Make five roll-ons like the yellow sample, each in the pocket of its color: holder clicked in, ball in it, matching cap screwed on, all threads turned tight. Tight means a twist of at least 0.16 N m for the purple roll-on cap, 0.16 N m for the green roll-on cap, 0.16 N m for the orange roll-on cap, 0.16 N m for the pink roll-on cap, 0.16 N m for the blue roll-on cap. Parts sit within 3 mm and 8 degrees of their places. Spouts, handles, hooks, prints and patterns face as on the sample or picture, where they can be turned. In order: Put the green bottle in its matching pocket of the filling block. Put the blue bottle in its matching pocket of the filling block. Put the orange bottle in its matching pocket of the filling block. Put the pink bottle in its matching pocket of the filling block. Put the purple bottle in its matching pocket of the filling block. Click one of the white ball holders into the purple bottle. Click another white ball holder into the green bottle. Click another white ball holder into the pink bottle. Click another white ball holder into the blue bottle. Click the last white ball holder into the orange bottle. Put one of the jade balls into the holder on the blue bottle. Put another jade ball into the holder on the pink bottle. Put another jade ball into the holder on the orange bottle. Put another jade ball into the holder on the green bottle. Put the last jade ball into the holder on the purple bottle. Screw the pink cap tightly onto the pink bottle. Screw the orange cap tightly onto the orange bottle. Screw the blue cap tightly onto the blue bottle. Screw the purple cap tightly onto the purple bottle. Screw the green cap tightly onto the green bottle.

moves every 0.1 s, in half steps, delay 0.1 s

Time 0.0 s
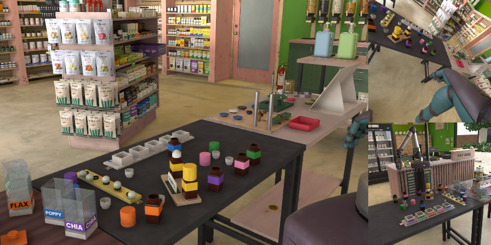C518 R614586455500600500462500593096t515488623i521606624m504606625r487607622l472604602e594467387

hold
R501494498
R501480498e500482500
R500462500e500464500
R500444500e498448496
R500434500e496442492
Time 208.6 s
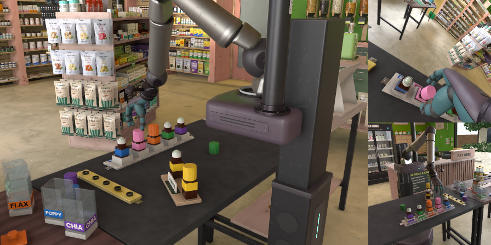C518 R453610577500600501428499570055t515512625i524581626m506582625r490540566l479539559e488484516

R433518373500462500500e492514431
R435524374500462500500e489520434
R435528374500462500500e488526436
R436532373498462499500e488530439
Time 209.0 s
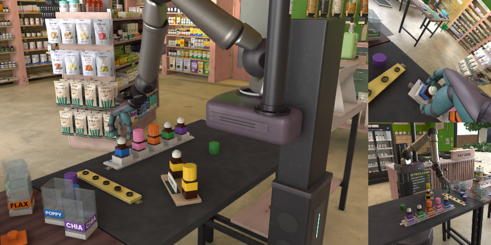C518 R442613556500600501415500553055t515512625i524581626m506582625r490540566l479539559e487486505

R435534374499462502500e489532444
R435534374499462502500e489534450
R435534374499462502500e490534456
R436534376500462500500e489534460
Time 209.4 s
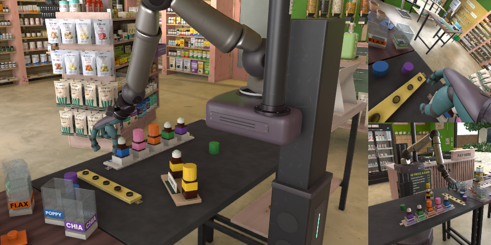C518 R432618538500600501407500536055t515512625i524581626m506582625r490540566l479539559e485490495

R436534376500462500500e488536467
R436536376500462500500e486538473
R437538378499462502500e485542477
R448542396499462502500
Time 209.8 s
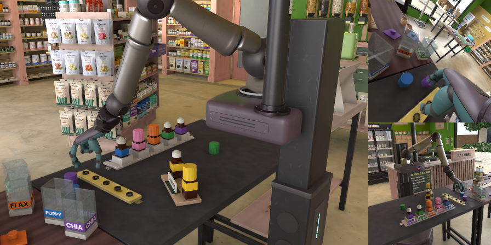C518 R420625516500600501401500513055t515512625i524581626m506582625r490540566l479539559e483496490

R461540419499464502500
R476528450499474502500
R487514474
R496504492500494500500
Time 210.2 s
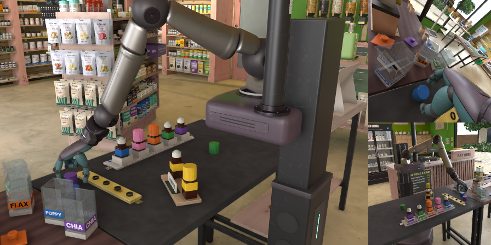C518 R414631503500600500400500496055t515512625i524581626m506582625r490540566l479539559e481502489

hold
R503498500
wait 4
R503496500
hold
hold
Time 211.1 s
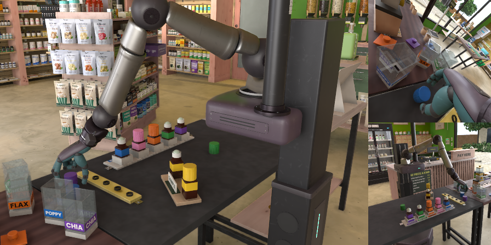C518 R413631502500600500400500494055t515512625i524581626m506582625r490540566l479539559e480503490

hold
R500520500t500506500i500494500m500494500
R498538499t501502500i500499500m500499500
R500542500t501507499i500497499m500497499r500500498l500500499
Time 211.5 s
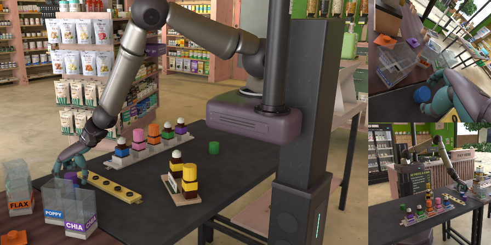C518 R413633502500600500400500494050t515514625i524579626m506579625r490540566l479539559e480503490

R500532500t500504500i500495500m500495500r500500499l500500501
Rt500504500i500495500m500495500r500501500l500500501
Rt500503500i500496500m500496500r500500501
Rt500501500i500499500m500499500
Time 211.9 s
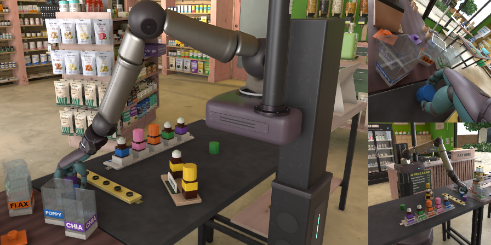C518 R413638502500600500400500493040t515519625i524574625m506575625r490540566l479539560e478509489

Rt500505499i500497499m500498499r500500499l500500499
Rt500509498i500496499m500496499r500500497l500500497
Rt501511498i499495499m500495499l501500497
R503496503499494502500r500500497
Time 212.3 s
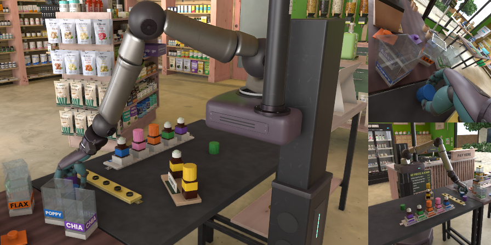C518 R413638502500600500400500494037t515522624i524573625m506574625r490540564l478539558e478509488

R509478515499470502500i499494499m500495499r500500497l501501498
R514456530500444500500l501500498
R519440552502422501500m500495499r500500497l500500498e501450622
R527434568499410502500t501510498r500500497l500500498e504464596
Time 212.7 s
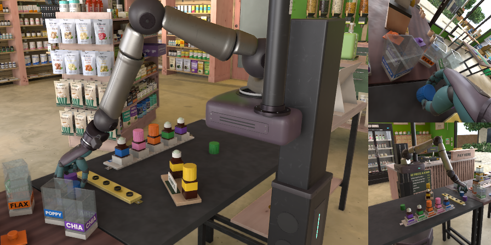C518 R414635505500600500403500476036t515522624i523572625m506573625r490540561l479540555e477506496

R535436583500402500500e502482574
R547438598500390497500r500501497l500501498e499498571
R554438614501382496500
R560438626501374496500
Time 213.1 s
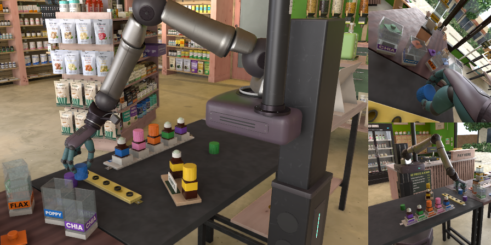C518 R417624517498600500430499428036t515522624i523572625m506573625r490541558l479540553e478501510

R563438632501372496500r499501499l500501498
R562442633501370496500
R562446633501370496500
R560448635503370497500r500502499
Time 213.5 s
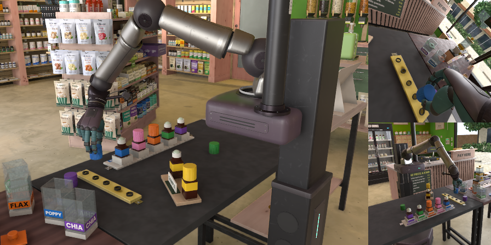C518 R426615537498600500494500400036t515522624i523572625m506573625r490542557l478542551e477505522

R559452636501372498500
R558458635500372497500
R554470630500370497500
R547492610503370497500e485550487
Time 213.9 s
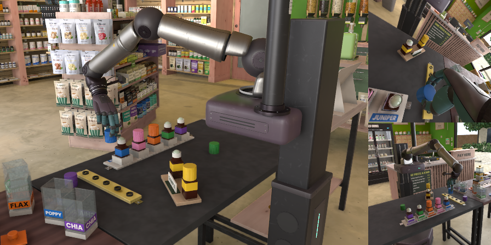C518 R434609556498600500553501415036t515522624i523572625m506573625r490543556l478542551e476513530

R535512583503378497500e478554451
R524516550501414496500e481548451
R513508526500450497500e488532464
R507502511
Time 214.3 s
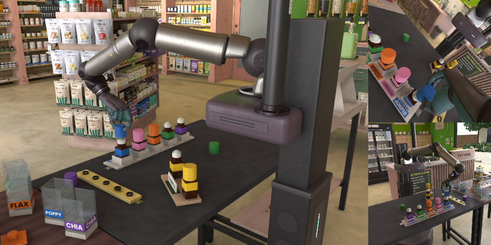C518 R440609572500600500595500468036t515522624i523572625m506573625r490543556l478542551e473520526

hold
hold
hold
R503516500
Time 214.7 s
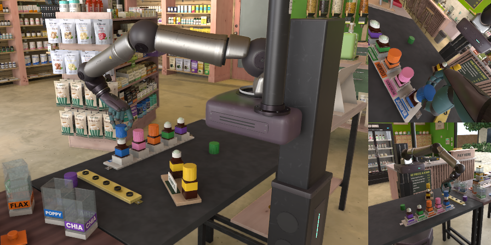C518 R440609572500600500596500474036t515522624i523572625m506573625r490543556l478542551e473522524

R500530500
R500542500
R502544501
R504538501
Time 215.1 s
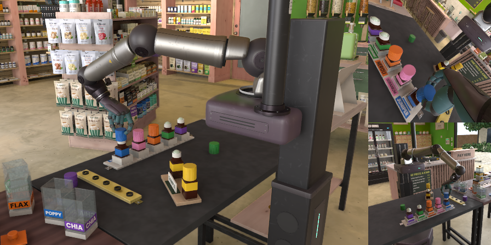C518 R440613572500600500596500474036t515522624i523572625m506573625r490543556l478542551e472524525

R503526500
R504514498
hold
hold
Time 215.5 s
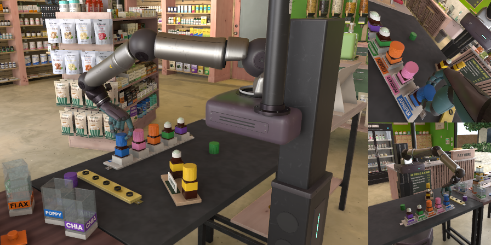C518 R440618572500600500596500473036t515522624i523572625m506573625r490543556l478542551e472528525

hold
R503500500502544501500t500512498i500494499m500494498
R503500500502588501500t500516497i499492499m500492498
R504500501500624500500t501517497i499491499m500491498
R503500503499638502500t501518496
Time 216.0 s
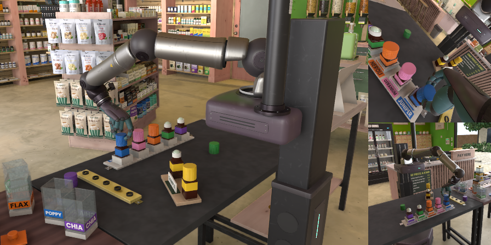C518 R440619572500600501590501456035t515522624i524572625m506573625r490543556l478542551e473528529

R503500500497642500500
R503500500497644500500t502518496e523446545
R503500500497644500500m499491497
R503500500499646502500
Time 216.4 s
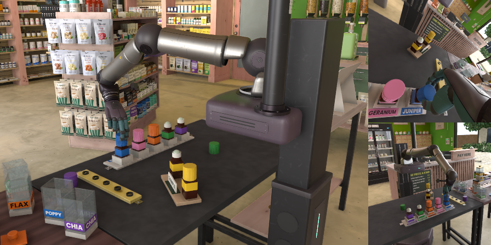C518 R440619572500600501535501406035t514522624i524571625m507573625r490543556l478542551e476523538

R503500500499646502500
R503500500499644502500
R504500498499644502500
R504500498500644500500
